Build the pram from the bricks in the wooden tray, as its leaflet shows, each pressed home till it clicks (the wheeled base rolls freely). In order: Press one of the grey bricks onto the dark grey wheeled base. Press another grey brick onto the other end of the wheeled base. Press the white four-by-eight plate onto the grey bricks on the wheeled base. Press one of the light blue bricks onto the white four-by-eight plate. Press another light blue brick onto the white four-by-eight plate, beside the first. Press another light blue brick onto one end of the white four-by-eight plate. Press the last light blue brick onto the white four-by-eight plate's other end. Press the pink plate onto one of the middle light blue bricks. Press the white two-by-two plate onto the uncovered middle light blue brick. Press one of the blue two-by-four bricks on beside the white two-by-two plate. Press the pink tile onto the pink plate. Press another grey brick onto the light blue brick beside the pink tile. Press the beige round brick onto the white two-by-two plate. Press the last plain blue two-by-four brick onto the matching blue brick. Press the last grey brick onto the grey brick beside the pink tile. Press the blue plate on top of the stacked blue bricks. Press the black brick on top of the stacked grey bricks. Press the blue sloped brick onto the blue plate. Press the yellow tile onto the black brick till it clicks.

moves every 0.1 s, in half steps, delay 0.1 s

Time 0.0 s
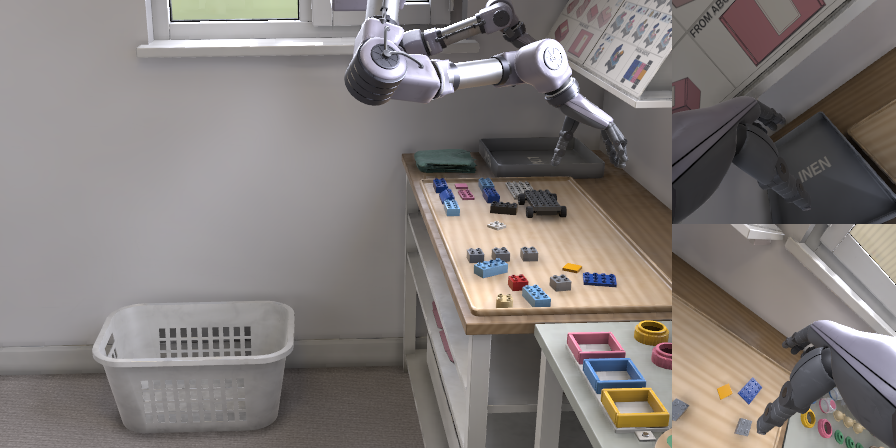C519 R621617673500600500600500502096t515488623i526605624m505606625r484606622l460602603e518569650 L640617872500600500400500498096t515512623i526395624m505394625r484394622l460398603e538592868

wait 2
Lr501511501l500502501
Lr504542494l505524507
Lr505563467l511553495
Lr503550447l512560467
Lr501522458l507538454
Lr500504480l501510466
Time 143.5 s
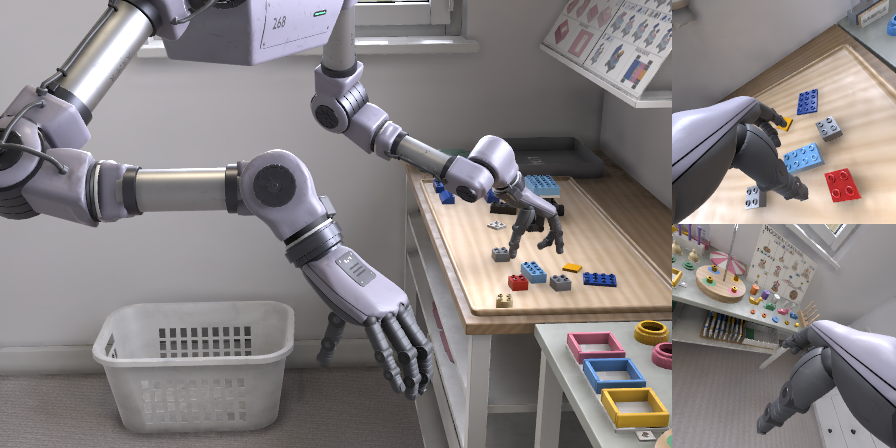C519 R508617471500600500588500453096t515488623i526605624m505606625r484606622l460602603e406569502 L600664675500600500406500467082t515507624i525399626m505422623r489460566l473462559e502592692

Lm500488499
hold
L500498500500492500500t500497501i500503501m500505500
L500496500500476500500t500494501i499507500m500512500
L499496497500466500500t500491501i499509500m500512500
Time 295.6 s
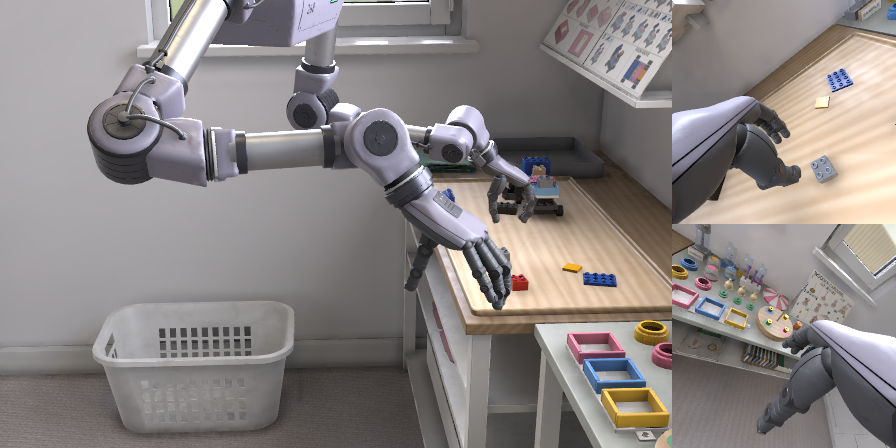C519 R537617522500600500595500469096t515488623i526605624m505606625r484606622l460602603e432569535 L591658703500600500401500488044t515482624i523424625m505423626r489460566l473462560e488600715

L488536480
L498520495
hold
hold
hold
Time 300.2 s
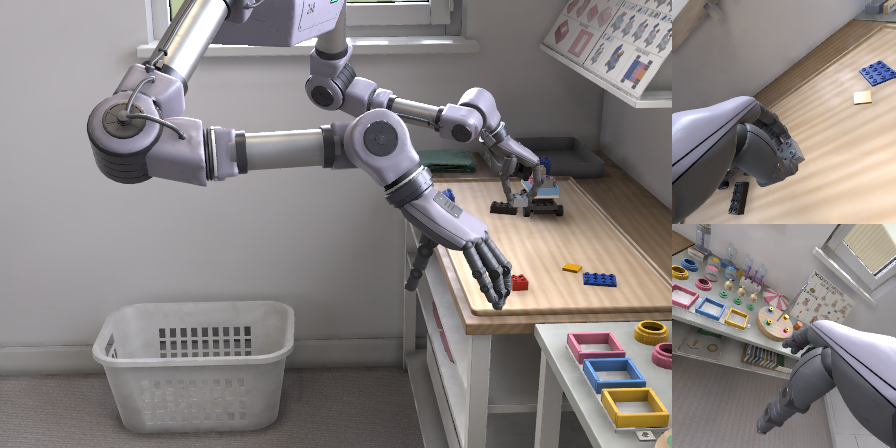C519 R538617522500600500595500469096t515488623i526605624m505606625r484606622l460602603e432569535 L603651728500600500400500493025t515474624i522434625m505435625r488458556l472461552e498592742

L551474593500504500500
L550478592
L550482597501504498500
L550486595501504498500
L547492589500504500500
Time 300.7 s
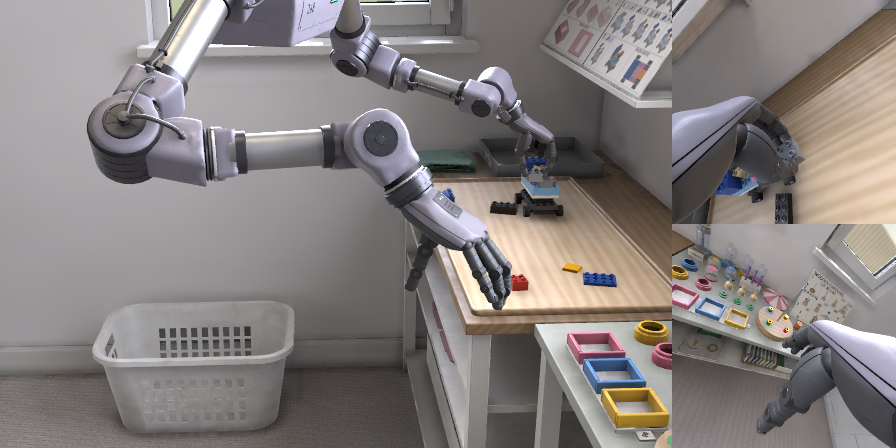C519 R538617522500600500595500469096t515488623i526605624m505606625r484606622l460602603e432569535 L616645753500600500400500497025t515474624i522434625m505435625r488458556l472461551e512577760

L543498580
L533508559
L520516535
L508514515
hold
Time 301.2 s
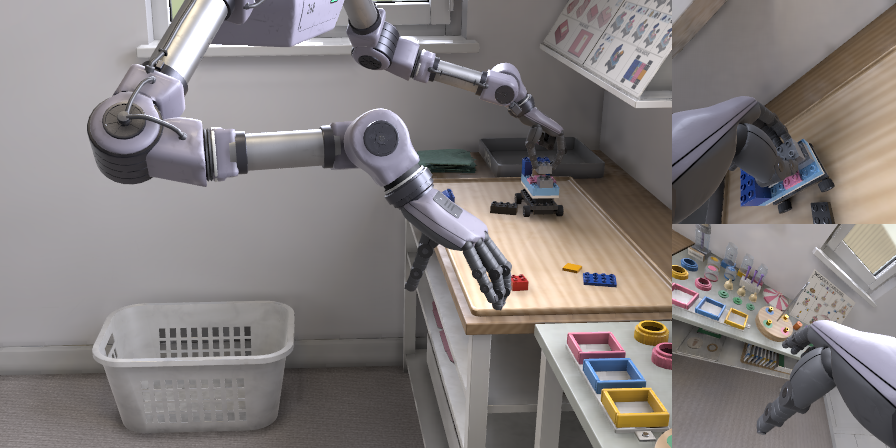C519 R538617522500600500595500469096t515488623i526605624m505606625r484606622l460602603e432569535 L625646769500600499400500498025t515474624i522434625m505435625r488458556l472461551e523574761

hold
L500500500
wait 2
L500500500500502500500
Lt506460483r500499500l500499500
hold
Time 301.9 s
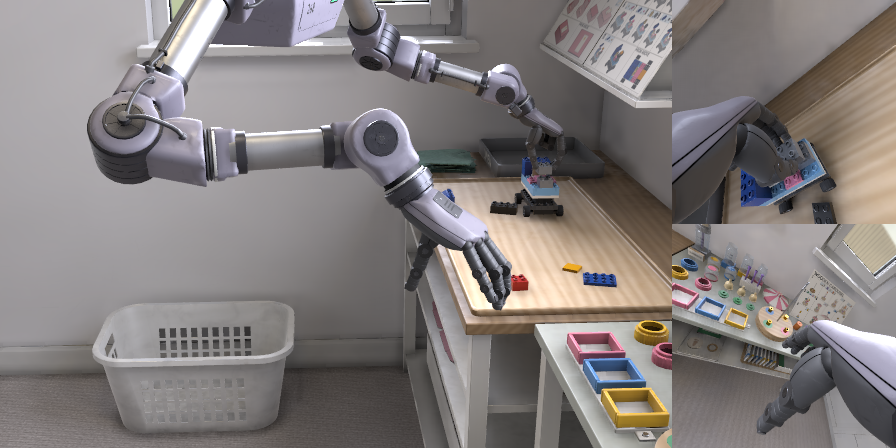C519 R538617522500600500595500469096t515488623i526605624m505606625r484606622l460602603e432569535 L625647769500600500400500499025t515474624i522434625m505435625r488458556l472461551e524574760

hold
L501504494499502497500
L503508490498504495500
L502508492
L502504496501502498500
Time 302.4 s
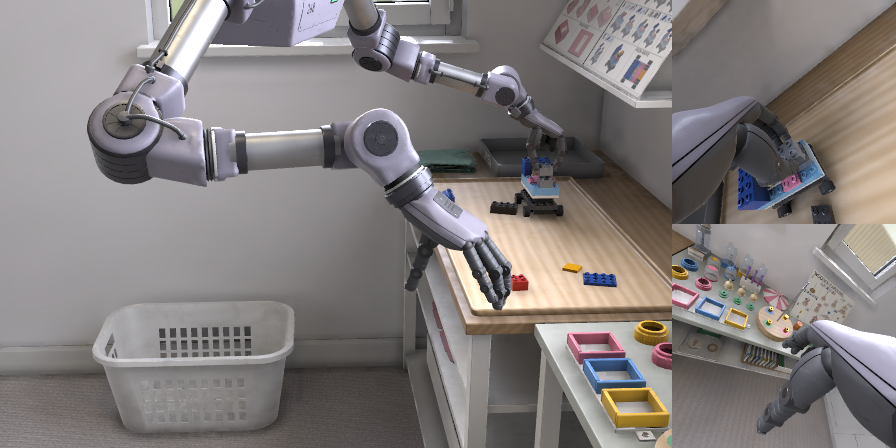C519 R538617522500600500595500469096t515488623i526605624m505606625r484606622l460602603e432569535 L626648768502600499400502500025t516475624i522434625m505435625r488457555l472460551e524575760

L501504498
L500506500
L500506500
L503506499
L499512497499500502500
